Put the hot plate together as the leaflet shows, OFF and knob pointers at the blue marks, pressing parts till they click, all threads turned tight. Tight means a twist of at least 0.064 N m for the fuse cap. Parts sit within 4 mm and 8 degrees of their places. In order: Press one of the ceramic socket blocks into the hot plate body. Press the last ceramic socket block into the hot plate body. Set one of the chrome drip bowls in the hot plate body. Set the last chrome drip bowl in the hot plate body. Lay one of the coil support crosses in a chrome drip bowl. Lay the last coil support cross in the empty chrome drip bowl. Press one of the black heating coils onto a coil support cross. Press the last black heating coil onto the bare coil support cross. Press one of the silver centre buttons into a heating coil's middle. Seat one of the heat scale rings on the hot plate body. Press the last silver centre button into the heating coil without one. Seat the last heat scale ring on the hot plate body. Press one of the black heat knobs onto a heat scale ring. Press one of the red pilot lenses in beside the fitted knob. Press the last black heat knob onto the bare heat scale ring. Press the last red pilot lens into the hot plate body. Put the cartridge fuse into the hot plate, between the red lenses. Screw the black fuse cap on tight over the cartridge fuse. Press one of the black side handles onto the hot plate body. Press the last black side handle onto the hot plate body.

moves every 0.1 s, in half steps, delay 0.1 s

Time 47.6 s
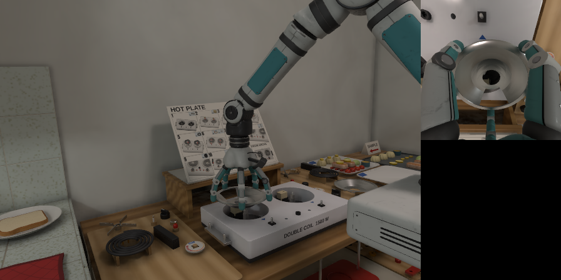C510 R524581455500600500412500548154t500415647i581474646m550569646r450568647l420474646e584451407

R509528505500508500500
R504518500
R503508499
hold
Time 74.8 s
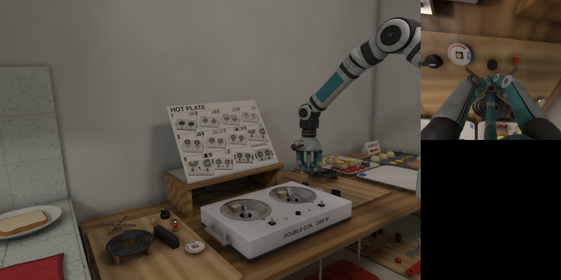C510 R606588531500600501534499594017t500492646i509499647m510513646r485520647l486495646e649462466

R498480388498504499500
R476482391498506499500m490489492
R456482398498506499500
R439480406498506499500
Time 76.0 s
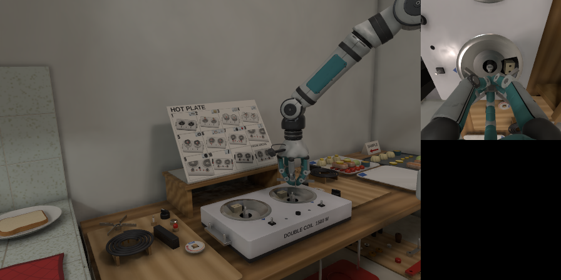C510 R568582480501600500542499591017t500492646i509499647m510513646r485520647l486495646e637454440

R493516491
R501512498
hold
hold
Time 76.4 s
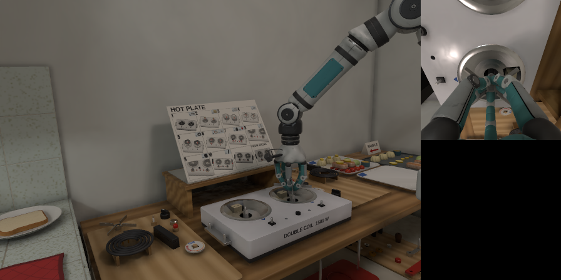C510 R567584479501600500542500591017t500492646i509499647m510513646r485520647l486495646e635455440

R503498499
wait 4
Rl514506491
hold
hold
R503500499501500498500
R503502499502498497500
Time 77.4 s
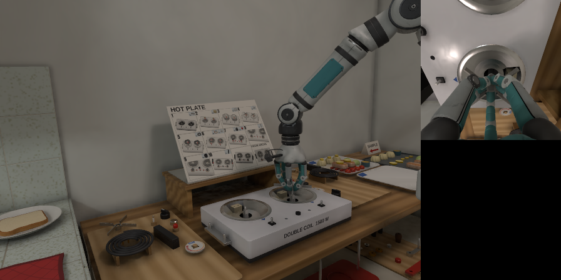C510 R567585479501600501541499591017t500492646i509499647m510513646r485520647l486495646e635455440

R503504499
R503504499501500498500
R503504499
R503506499
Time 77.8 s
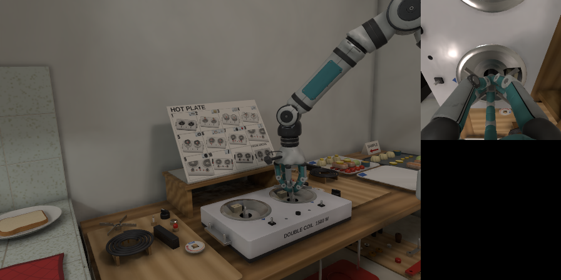C510 R567586479503600501541498591017t500492646i509499647m510513646r485520647l486495646e633456441

R503508499
R503508499
R503506499
R503506499
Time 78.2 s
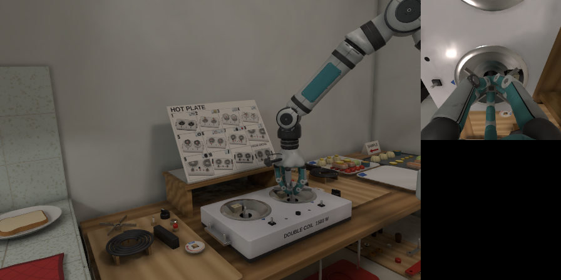C510 R567588479503600501541498591017t500492646i509499647m510513646r485520647l486495646e632457441

R503508499
R502508501l514505492
R502506501
R503506499
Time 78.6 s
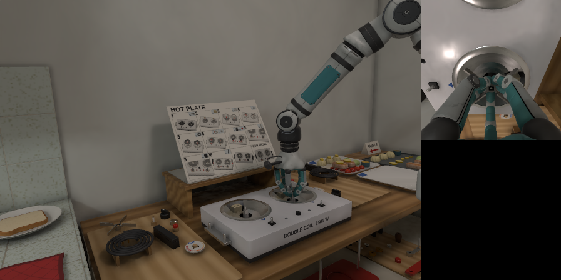C510 R567590479503600501541498591017t500492646i509499647m510513646r485520647l486495646e631458442

R503508499
R503508499
R503504499
hold
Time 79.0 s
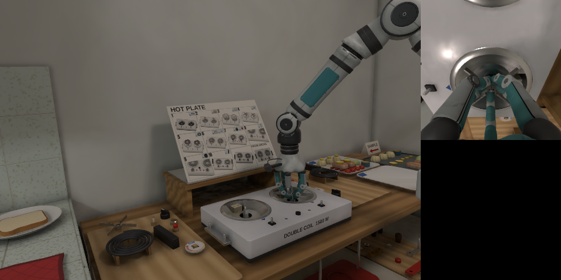C510 R567592479503600501541498591017t500492646i509499647m510513646r485520647l486495646e631459442

hold
R503498499t500508496i488503493m492492495r508490495l511504494
Rt500503498i496501497m497497498r503496498l504501498
Rt500499500i501500500m500501500r500501500l499500500
R503498499
Rt500499500m500501500r500501500
Ri501500499m501500499r500500499l500500499
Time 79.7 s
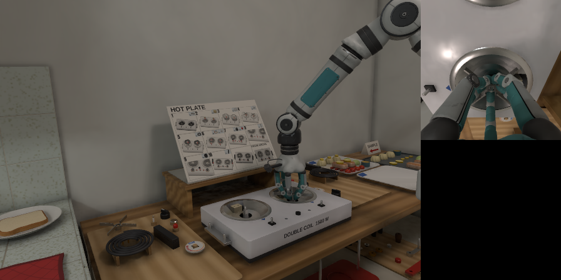C510 R567592479503600501541498591021t500490646i511498647m511515646r483522647l484495647e631459442

Rt500497499i503499499m502502499r499502499l498499499
Rt500491499i508497499m504506499r497505499l493497499
Rt500484500i512495500m506509501r494509500l489496500
Rt500482500i514495500r495507500
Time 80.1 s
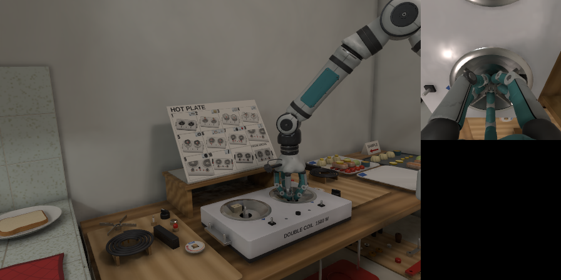C510 R568592479503600501541498591034t500482646i517495646m515520646r481526646l479493646e631459442

Rt500489500i509496500r498504500l495499501
Rt500498500i504498500m500501500r501500500l500500501
Rt500502501m499499500r501498500
Rr502497500
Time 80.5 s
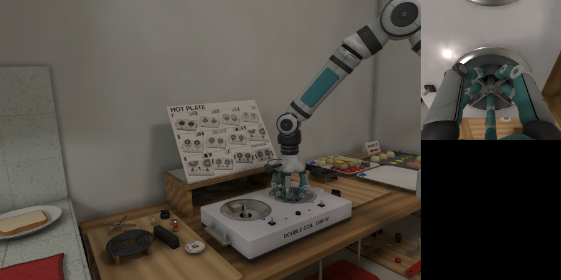C510 R568592479503600501541498591045t500473646i525492646m517523646r479529646l474491647e631459442

Rm498498500
Rr502498500
Rr502498500
Rr502497500
Rm500499500
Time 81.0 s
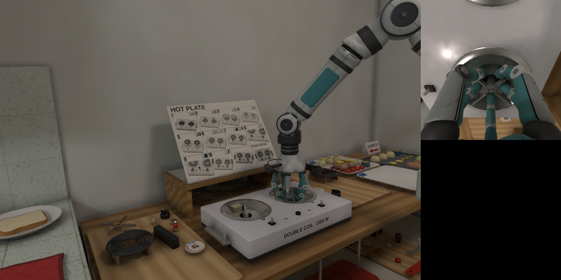C510 R568592479503600501541498591040t500474647i525492646m515522646r482526646l475492647e631459442

Rr502497500
hold
R503494499r502497500
R503474499
R503452499t500498500i502499501m501502500r499500500l498500500
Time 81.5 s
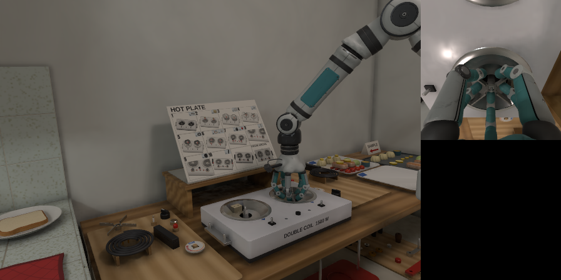C510 R568591479503600501541498591037t500474647i525492646m515521646r484522647l475492647e632458442

R503438499499500502500t500495500i505498501m503505500r497504500l495499500
R503434499498500503500t500495500
R503446499498500503500i504499500
R503464499l498499500
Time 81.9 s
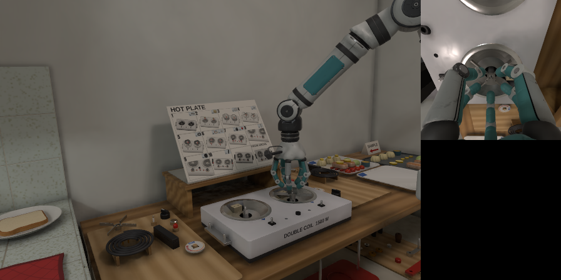C510 R568578479501600501541499591046t500469647i529490647m518525646r482525646l471491647e638453439

R503482499499500502500
hold
R503498499
hold
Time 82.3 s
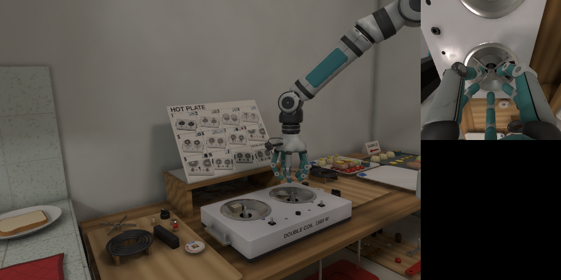C510 R568575479500600500541500591048t500468647i530490647m518526646r481526647l470490647e639452438

hold
B500503500
B500509500
B500515500
B500521499
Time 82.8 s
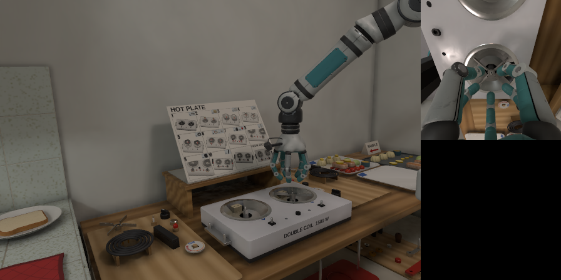C510 R566575478500600500541500591048t500468647i530490647m518526646r481526647l470490647e636452436

B499528499
B499533500
B500538500
B500543499
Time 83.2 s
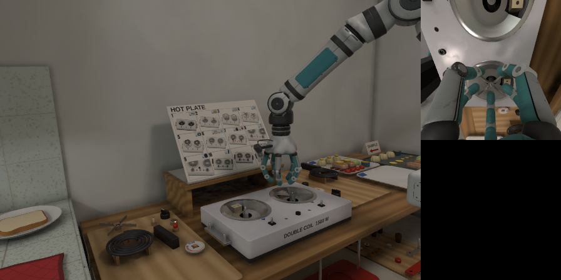C510 R554575471500600500541500591048t500468647i530490647m518526646r481526647l470490647e624452429

B499547499
B499550499
B499554499
B499557499
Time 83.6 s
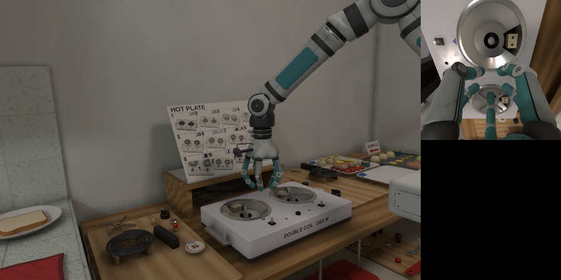C510 R536575461500600500542500591048t500468647i530490647m518526646r481526647l470490647e604452418

B499559499
B499561499
B499562499
B499562499
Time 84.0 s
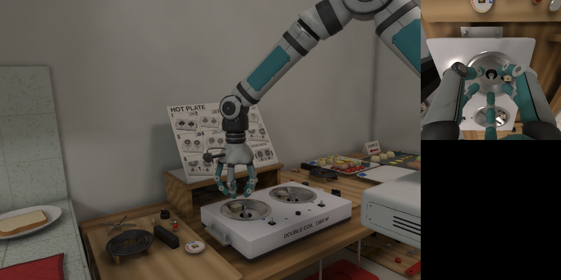C510 R513575448500600500542500591048t500468647i530490647m518526646r481526647l470490647e581452405

B499562499
B499561499
B500559499
B500557499
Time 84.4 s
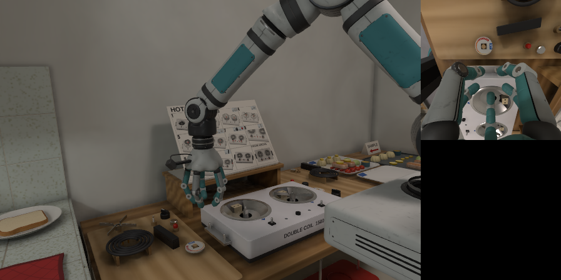C510 R489575435500600500542500591048t500468647i530490647m518526646r481526647l470490647e558452391

B499554499
B499551499
B499547500
B499543500
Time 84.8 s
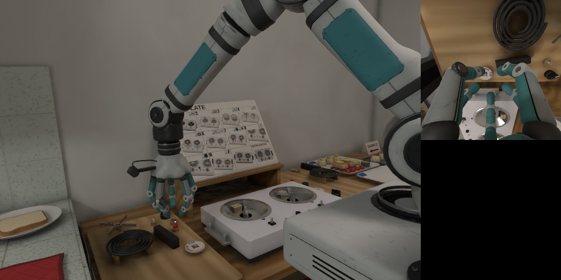C510 R469575423500600500542500591048t500468647i530490647m518526646r481526647l470490647e538452380

B500538499
B500533499
B500527500
B500521500
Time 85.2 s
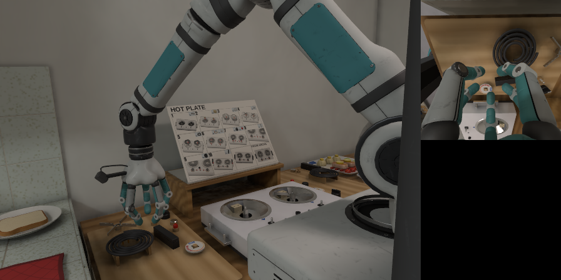C510 R455575416500600500542500591048t500468647i530490647m518526646r481526647l470490647e525452373

B500516500
B499510500
hold
hold
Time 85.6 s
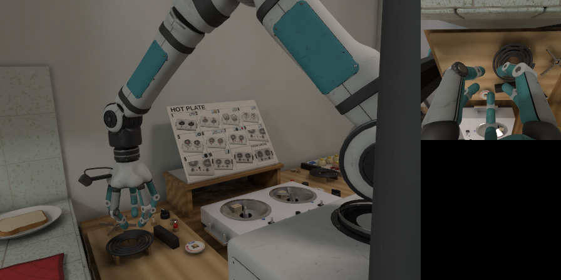C510 R450575412500600500542500591048t500468647i530490647m518526646r481526647l470490647e521452370

hold
hold
hold
hold
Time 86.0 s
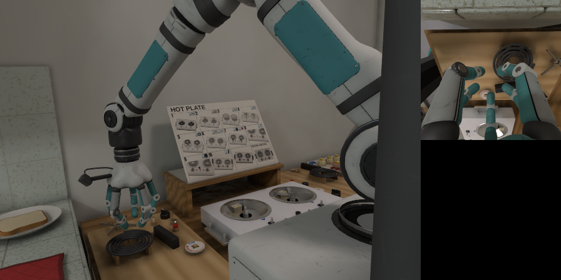C510 R450575413500600500542500591048t500468647i530490647m518526646r481526647l470490647e521452370

hold
R501498503
R492504518
R479510539500498500500
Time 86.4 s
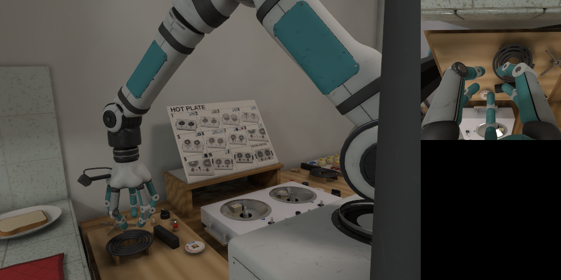C510 R448576415500600500542500591048t500468647i530490647m518526646r481526647l470490647e520453372

R464516565500496500500
R453520584500494500500
R447522590500494500500
R445522593502492501500
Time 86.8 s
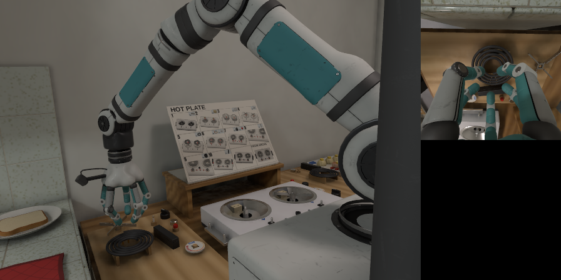C510 R438580431501600499539500592048t500468647i530490647m518526646r481526647l470490647e510465382

R445524593501492503500
R448526592501494503500
R453526584502494501500
R459526573502494501500
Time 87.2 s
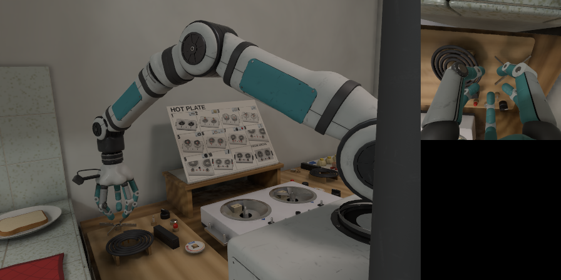C510 R425587454501600499533501594048t500468647i530490647m518526646r481526647l470490647e501486394

R471526550
R486526529
R496520511
R501516503
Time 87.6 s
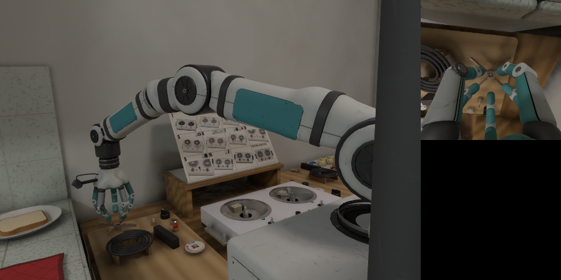C510 R422592460500600499532501595048t500468647i530490647m518526646r481526647l470490647e498500398

R503508499
R503502499
hold
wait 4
R500516493
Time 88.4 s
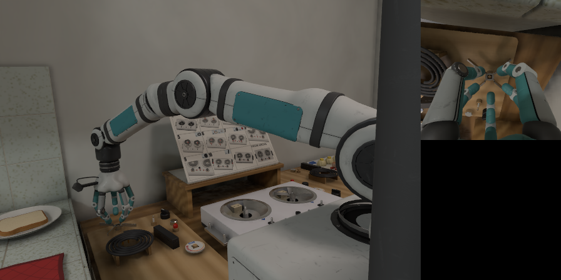C510 R421594460500600500532500595048t500468647i530490647m518526646r481526647l470490647e498500398

R498534487t500502500i498501500m499499500r501499500l502501500
R499536490t500503499i496501499m498497499r502497499l504501499
R500524496t500507498i491503497m495493497r505493497l509503497
R503512499t500501500i499500500m500499500r501500500l501500500
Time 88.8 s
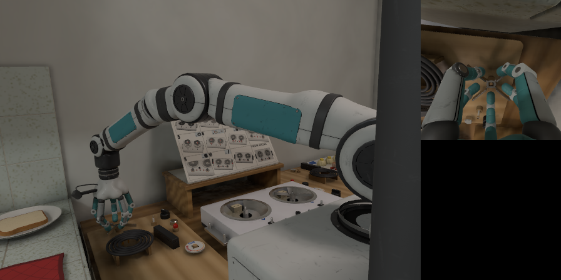C510 R421601458500600500533500595044t500471646i528491646m517524646r482524646l472491646e496504398

R503502499t500498501r499501501l498499501
R503498499502500501500
Rt500501501i500500501m500500501r500500501l501500501
Rt500505500i496502500m498497500r503497500l505502500
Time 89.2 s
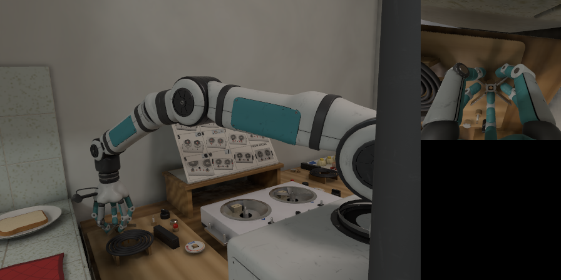C510 R421602458500600500532500595043t500470647i528491647m517524646r482524647l472491647e496504398

Rt500506500r503496500
Rt500506500i495502500m497496500r503496500l506502500
Rt500505500i495501500m497497500r503496500l505502500
Rt500506500i495501500m497497500r500500499l505502500
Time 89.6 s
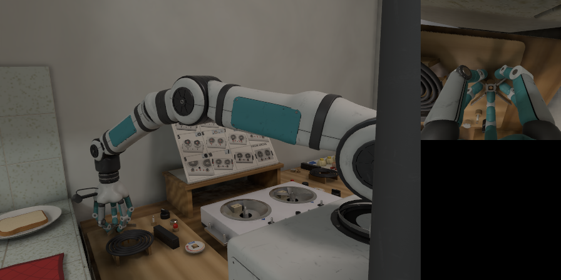C510 R421602458500600500532500595032t500478647i522493647m514520646r485521647l479493647e496504398

Rt500506500i495502500m497496500l506502500
Rt500506500i495502500r499500500l506502500
Rt500506499i495502499m498496500l506502499
Rt500506499i494502499m497496500r499500500l506502499
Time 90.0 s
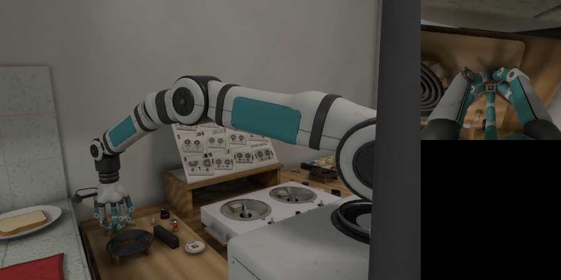C510 R421602458500600500532500595026t500484647i518494647m512516647r484522647l484495647e496504398

Rt500506500i495502500m497496500l501500499
Rt500505500i496502500m500500499l501500499
Rt500505500i495502500r501500500
Rt500506499i495502500m500501499r501500500
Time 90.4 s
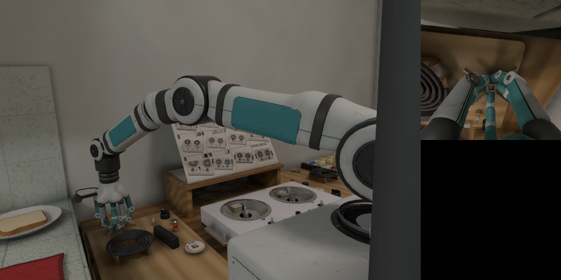C510 R421602458500600500532500595022t500490647i512496647m511515647r483522647l484495647e496504398

Rt500506499i494501499
Ri492502501
Rt500503498i491502500m499498499r502497499l504501498
Rt500507495i489502493m495493496r506492496l510503495
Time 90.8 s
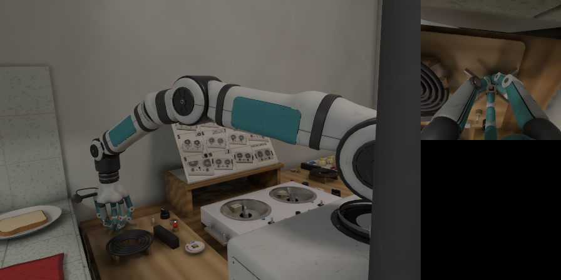C510 R421602458500600500532500595021t500492648i511498650m511516647r483522647l484495647e496504398

Rt500511493i484503487m492489493r509488494l515504492
Rt500512492i483504485m491488492r510487492l517505490
R503496499i483503488l516504491
Ri484503489l515504491
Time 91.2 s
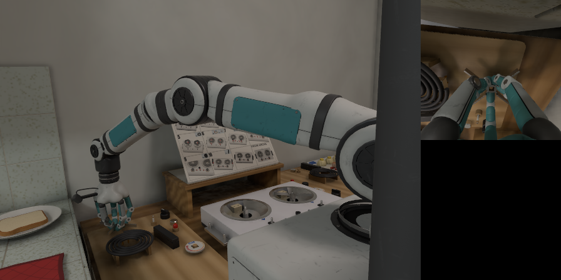C510 R421602458500600500532500595017t500494646i509500647m510514646r484521646l486496646e496504398

Rt500511494
hold
hold
R503472499
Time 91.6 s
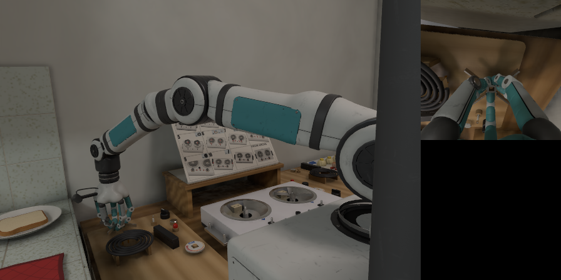C510 R421602458500600500532500595017t500494646i509500647m510514645r484521646l486496646e496504398

R508444498
R532422498
R559416498
R588430496500502500500
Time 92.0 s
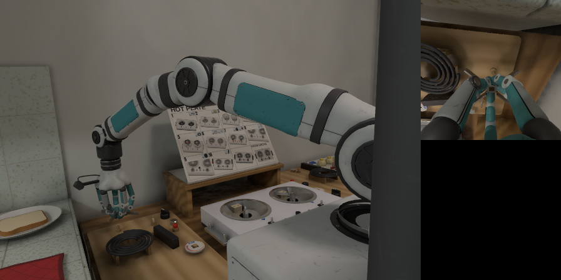C510 R427587458499600501532500595017t500494646i509500647m511514645r485521646l486496646e502488396

R608452494498504499500
R619470495498504499500
R621482495500504500500
R622488493500504500500
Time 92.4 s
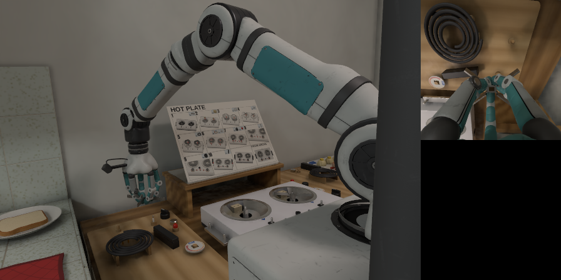C510 R455579457499600501536500593017t500494646i509500647m511514645r485521646l486496646e516468393

R622490493499504497500
R623494496499504497500
R623494496498504499500
R621494495500504500500
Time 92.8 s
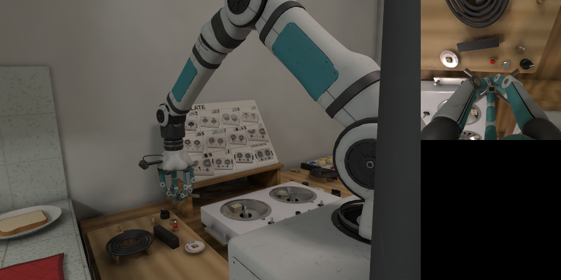C510 R479578456499600500538500592017t500494646i509500647m511514645r485521646l486496646e530456390

R621494495501504498500
R622496493499504497500
R621498495498504499500
R614502495l515505491
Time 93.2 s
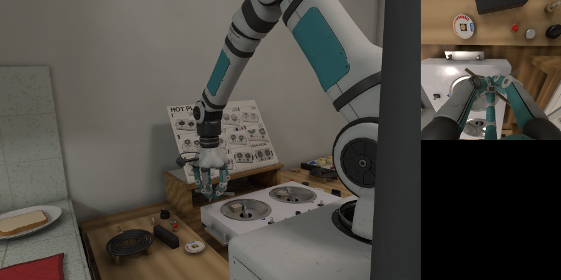C510 R506578455499600500541500591017t500494646i509500647m511514645r485521646l486496646e542449386

R603506495501502498500
R575516495
R545522498
R522522499l515504491
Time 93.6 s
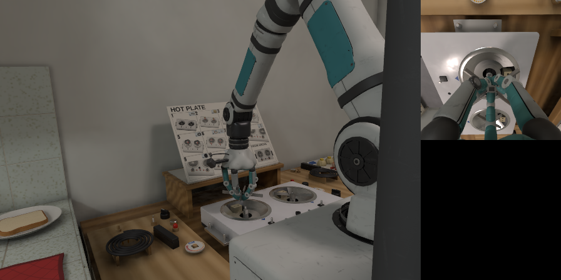C510 R523582454499600500542500591017t500494646i509500647m511514645r485521646l486496646e549448386

R507518500
hold
R501500498
hold
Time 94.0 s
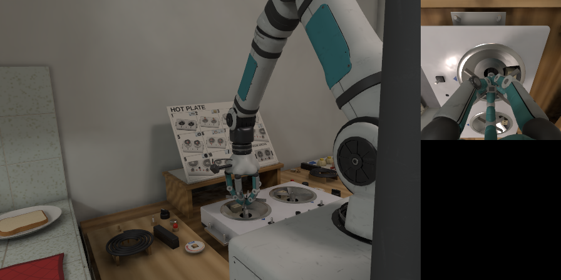C510 R523584454500600500542500591017t500494646i509500647m511514645r485521646l486496646e548448387

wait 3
R501500498
R500500500
hold
hold
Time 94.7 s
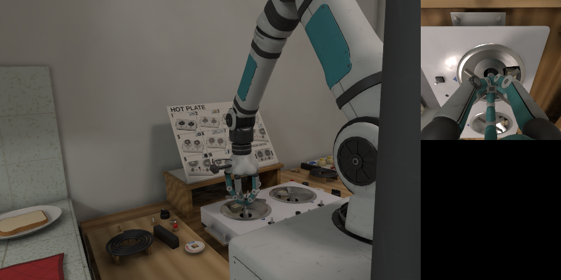C510 R523584454500600500542500591017t500494646i509500647m511514645r485521646l486496646e548449387

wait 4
R502500497501500498500
R500504496500500493500
R499506497500500493500
R501506498
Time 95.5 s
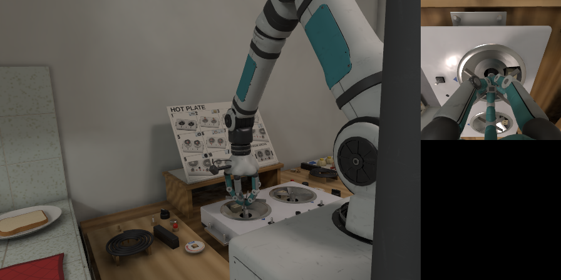C510 R523585454503600500542498591017t500494646i509500647m511514645r485521646l486496646e547449388

R503506499
R503508499
R501508498
R501508498
